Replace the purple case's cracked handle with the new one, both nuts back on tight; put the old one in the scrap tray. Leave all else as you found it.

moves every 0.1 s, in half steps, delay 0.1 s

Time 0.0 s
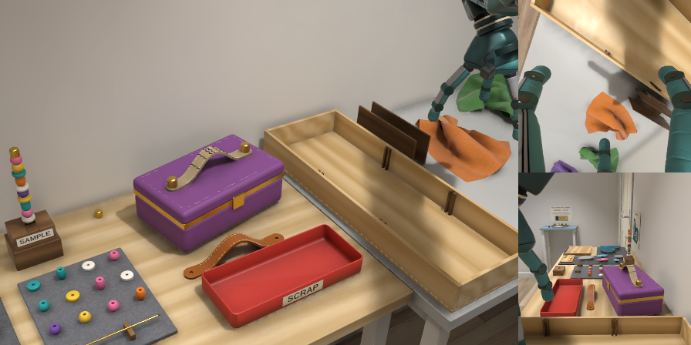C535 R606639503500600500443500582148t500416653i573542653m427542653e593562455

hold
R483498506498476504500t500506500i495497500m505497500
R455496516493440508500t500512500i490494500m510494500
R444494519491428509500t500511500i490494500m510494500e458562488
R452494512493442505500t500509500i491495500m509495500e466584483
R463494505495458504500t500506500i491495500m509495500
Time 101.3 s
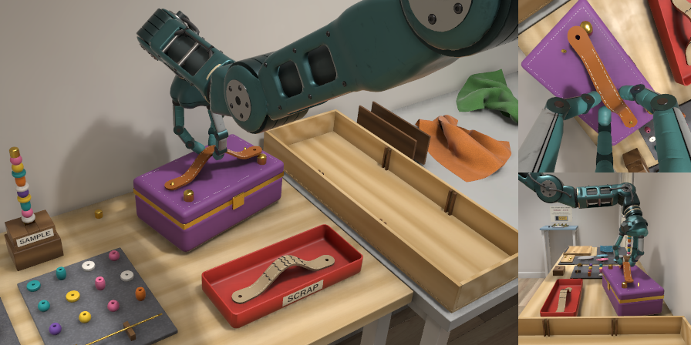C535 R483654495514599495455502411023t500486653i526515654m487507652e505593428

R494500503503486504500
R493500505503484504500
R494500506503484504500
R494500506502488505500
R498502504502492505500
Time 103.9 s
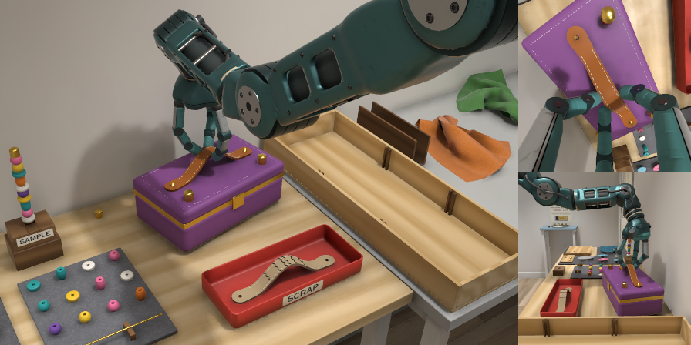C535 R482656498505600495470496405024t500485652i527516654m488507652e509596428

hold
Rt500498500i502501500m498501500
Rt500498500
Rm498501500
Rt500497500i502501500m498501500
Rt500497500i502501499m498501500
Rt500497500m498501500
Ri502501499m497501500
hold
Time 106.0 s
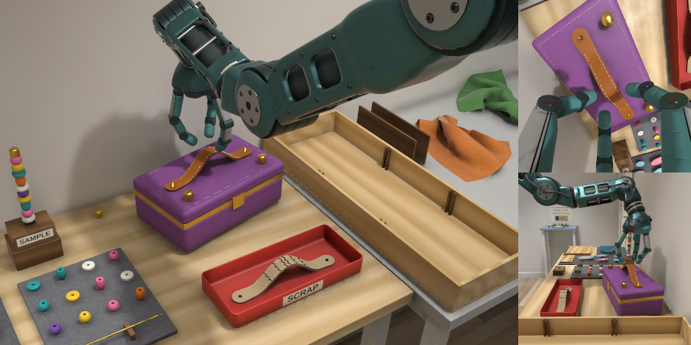C535 R482649498505600495470497405039t500479652i535520653m481511652e509595429

hold
hold
R491502470501478503500t500499500i495497500
R486502438502456505500i490494500
R482504408502438508500i489494500
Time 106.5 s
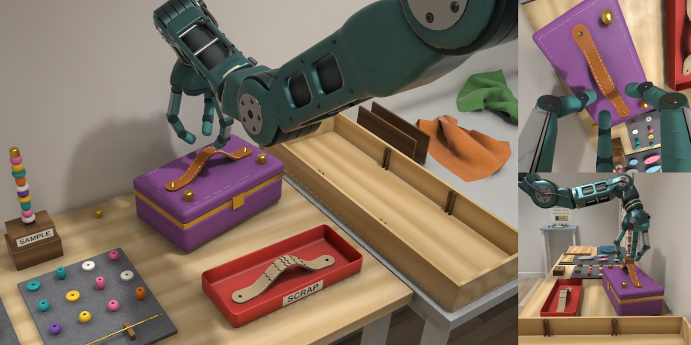C535 R480650493504600496484496401036t500478652i531518653m481511652e511602423

R480500400504430509500i489494500
R480502407503434506500t500503499i497498499m504498499
R485502428503448504500t500509496i492496495m510494495
R490502460501470503500t500499500i499499500m499500500
Ri498499501
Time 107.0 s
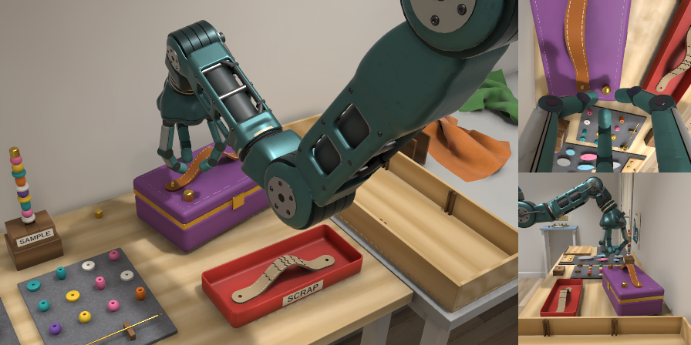C535 R476650473500600500532500405020t500483650i519511650m487508650e519615406

hold
hold
R501520498
R499540497500500500500
R499554497
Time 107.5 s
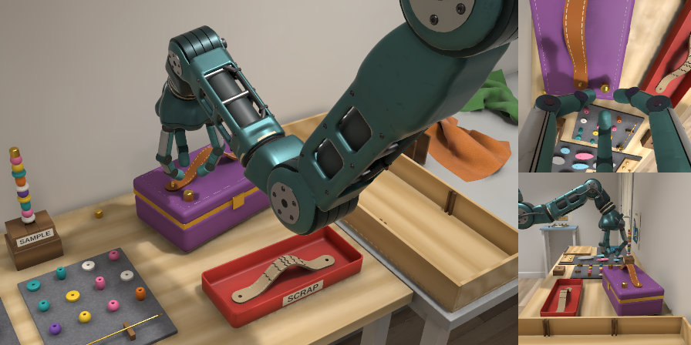C535 R476654472500600500533500406028t500478652i519511652m481511652e520616406

R498552499
R501542498
R501530498
R500514500
R500506500
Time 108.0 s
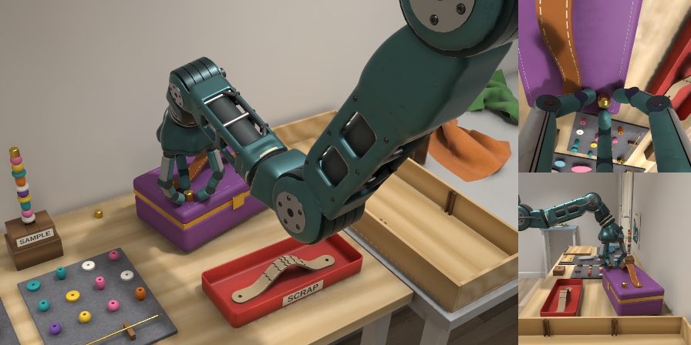C535 R476663472500600500533500406028t500478652i519511652m481511652e521617404

hold
hold
R500498500t500504500i496498500m503498500
R500498500500498500500
Rt500504500i496498500m503498500
Rt500504500i496498500m503498500
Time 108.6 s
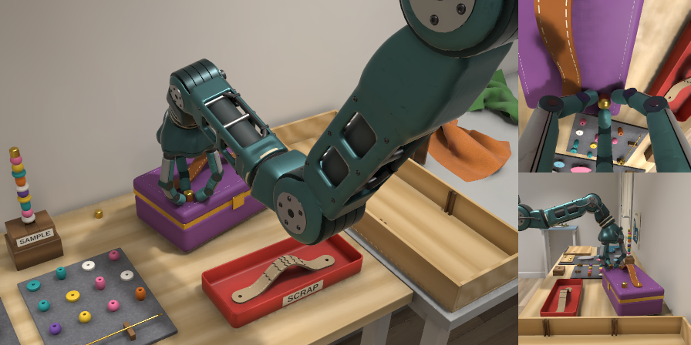C535 R476663472500600500534500406020t500481652i516509652m484509652e521617404

Rt500503499i496497498m504498498
Rt500515493i481489489m518489489
R500496500t500502499i498499499m502499499
R500492500t500510496i488493494m512493494
R496478503t500519489i477487484m523487484
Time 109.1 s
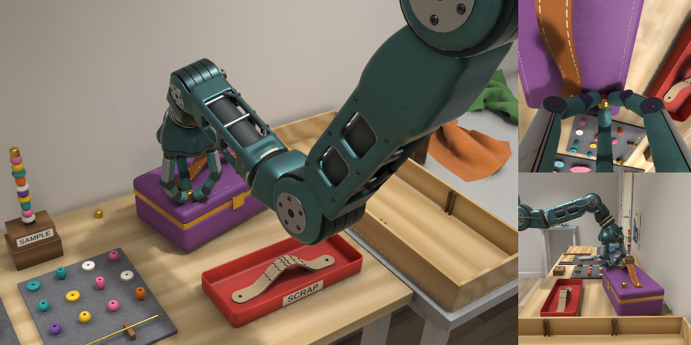C535 R476663472500600500534500406014t500485652i513507651m487508651e521617404

R492466510t500524486i471483478m528484479
R478472527t500522487i473485480m526485481
R467486539t500521488i475485481m525486482
R464496540t500520488i476486482m524486483
R474500531500498500500t500519489i477486483m523486484
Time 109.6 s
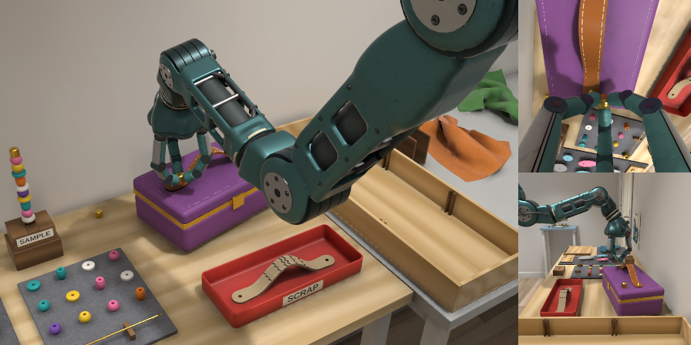C535 R470657479500600500534500406011t500486651i511507651m488507651e515612411

R487500516i477487484
Rm523487484
hold
hold
R500510500i478487484m522487485
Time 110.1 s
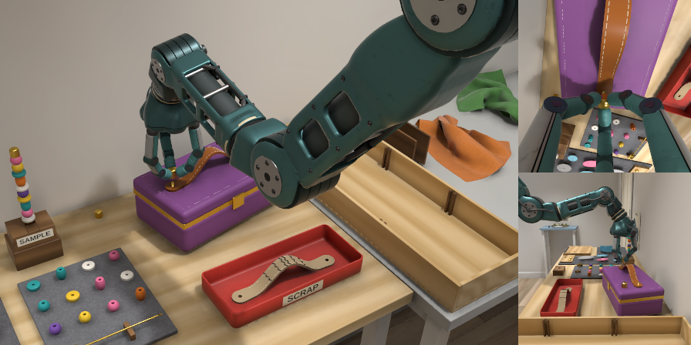C535 R469657481500600500535500406011t500486651i511507651m488507651e514610413

R498520499
R499522497
R501516498
R500510500
R500508500
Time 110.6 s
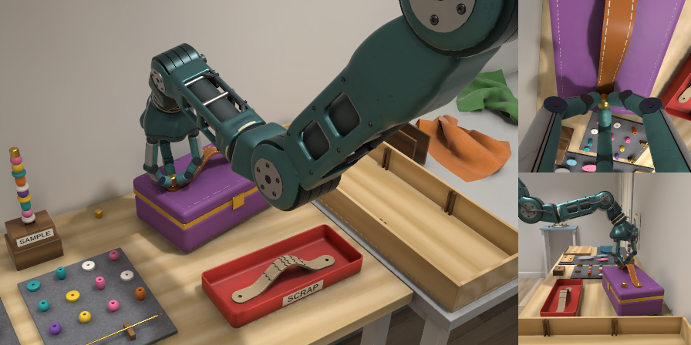C535 R468662481500600500535500406011t500486651i511507651m488507651e514611412

hold
hold
R500502500500514500500
R500502500500532500500
R500502500500564500500
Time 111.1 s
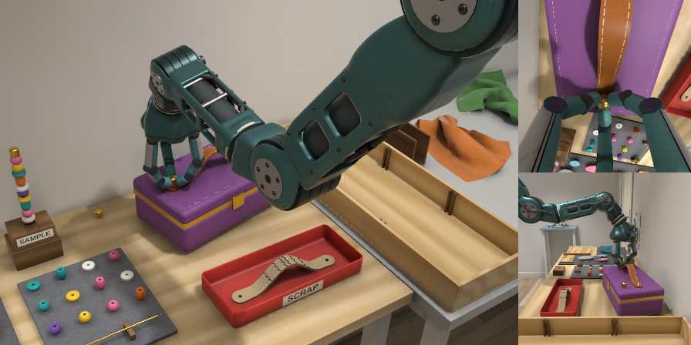C535 R468662481500600500529500404011t500486651i511507651m488507650e514610412

R500502500498596499500
R499502502496614500500
R501502503493618501500
R501502503489616508500
R504502502486616513500
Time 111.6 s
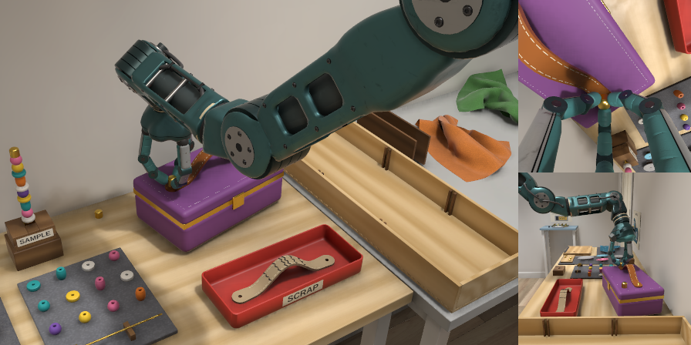C535 R468662481497600497444496417011t500486651i511507651m488507650e505602417

R504502502486616517500
R504500500489616517500i477486484m522486485
R503500499495618513500
R501500498499618506500i476485482m523486484
R499500497499618502500
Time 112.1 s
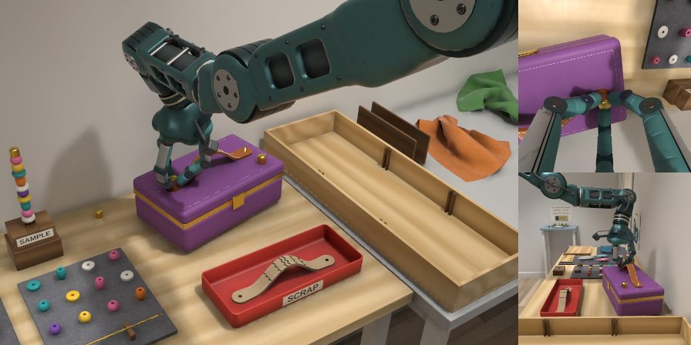C535 R468662481481598502402481507011t500486651i512507651m488507651e501590429

R499500497499618502500
R498500499499618502500
R498500499499618502500i476485482m522486484
R498500499499618502500
R497500501499618502500
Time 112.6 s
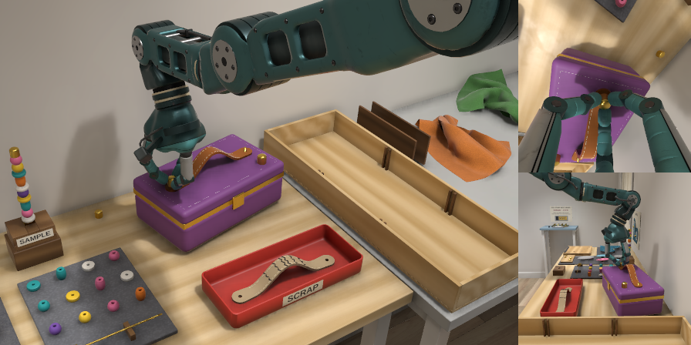C535 R468662481494598518466481592011t500486651i512507651m488507651e502583434

R497500501501620503500
R499500502501618503500
R499500502501620503500
R498500504501620503500
R498500504503620504500
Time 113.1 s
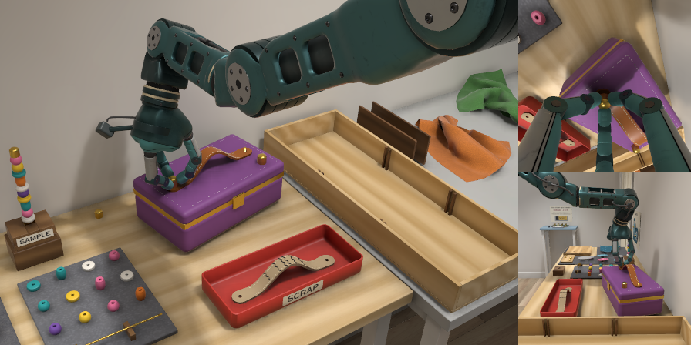C535 R468662480514598514563481575011t500486651i512507651m488507650e507591431

R500500504503618504500
R500500504504618502500
R500500504502620501500
R500500504504620502500
R501500503504612502500i475485481m522486484
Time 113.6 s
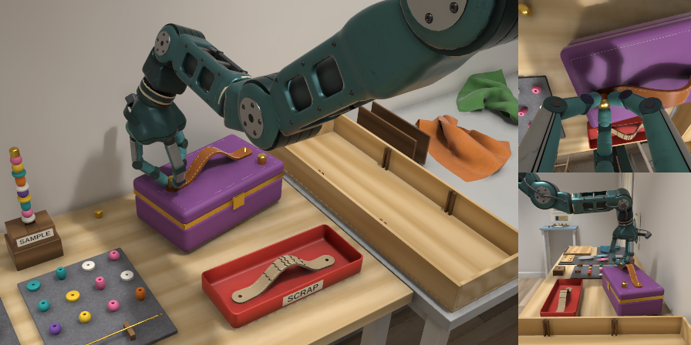C535 R468662481519598495596480482011t500486651i512507651m488507650e510599425

R501500503504572502500
hold
hold
R499500502503500499500
hold
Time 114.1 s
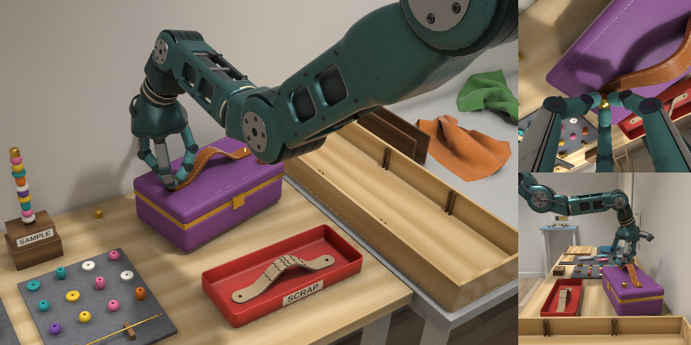C535 R468662481516598490586481453011t500486651i512507651m488507650e511601423

hold
R499498502500496500500t500514492i481488486m517489489
R499496502500484500500t500505498i493496496m506496497
R500496500500444500500t500499500i501500500m499500500
R499496497500402500500t500499500
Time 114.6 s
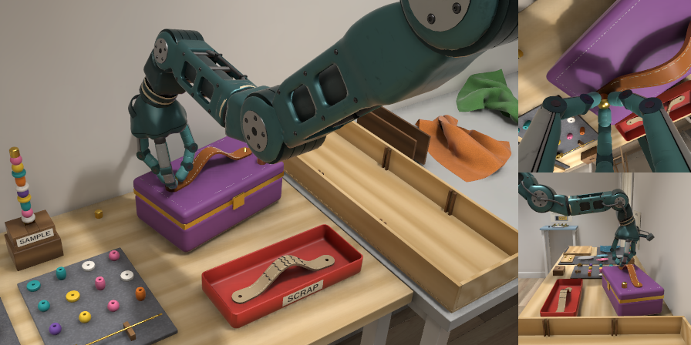C535 R468662481517598492590481460013t500485651i512507652m487507651e511601423

R499498497500380500500t500499500i501501500m499501500
R502500496500376500500t500499500i502501500m499501500
R501500498500376500500t500498499i503501499m498501499
R501500498499376502500t500498499i502501500m498501500
R501500498499376502500
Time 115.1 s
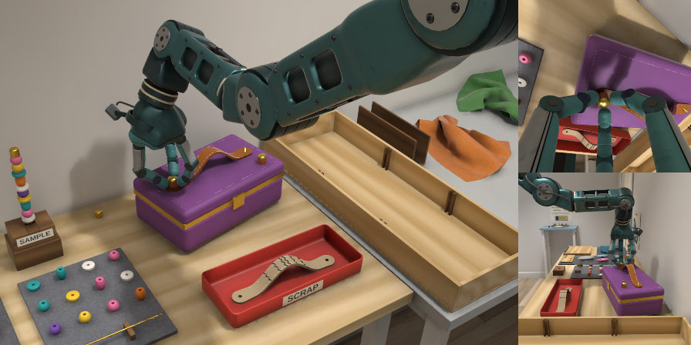C535 R468662481516598512578480559019t500482651i515509651m485509651e509596428

R503500499500376500500t500499501i503502501m498501501
R503498499500376500500t500498501m498501501
R503498499500376500500t500498501m497501501
R500498500500376500500t500498501i502501500
R500500500500376500500
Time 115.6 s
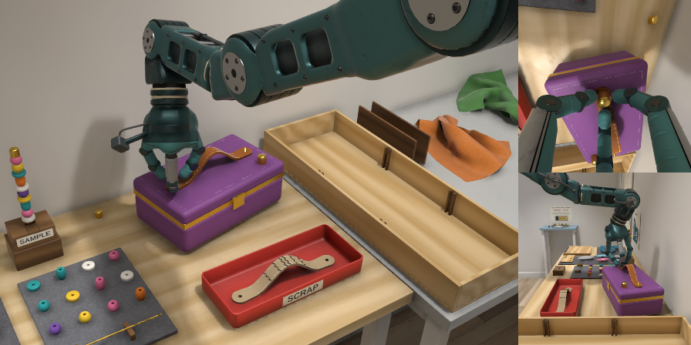C535 R469662481494598519471480594026t500479652i518511652m482510652e503585434

R502500501500376500500
R502498501500374500500
R500496500501374498500
R499496502501376498500
R499498502501376498500
